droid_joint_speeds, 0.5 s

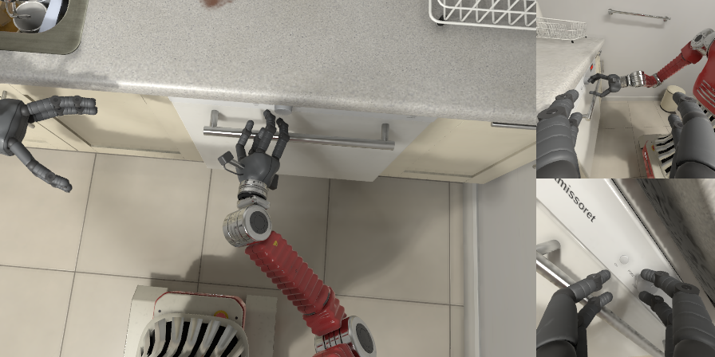R joints 32 25 -36 119 -22 -65 89, 651 -173 764, 97 -5 -25, 16 -63 76, 41, tips 18 -28 147, 18 29 147, -18 27 147, -18 -28 147. L joints 56 35 -14 98 -62 90 -135, 527 143 937, -12 -96 -27, -99 11 6, 126, tips 18 74 147, 18 -74 147, -18 -74 147, -18 74 147. Torso joints 240. Camera 318 -213 1694, 23 2 -97, 9 -100 0

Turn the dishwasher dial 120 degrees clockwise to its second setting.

[-0.04, 0.26, -0.04, -0.17, -0.52, 0.54, 0.05, 0.74, 0.000, 0.012, 0.000, 0.000, -0.011, 0.001, 0.000, -0.013, 0.000, 0.000, 0.010, 0.000, 0.00, 0.00, 0.00, 0.00, 0.00, 0.00, 0.00, 0.00, 0.000, 0.000, 0.000, 0.000, 0.000, 0.000, 0.000, 0.000, 0.000, 0.000, 0.000, 0.000, -0.002]
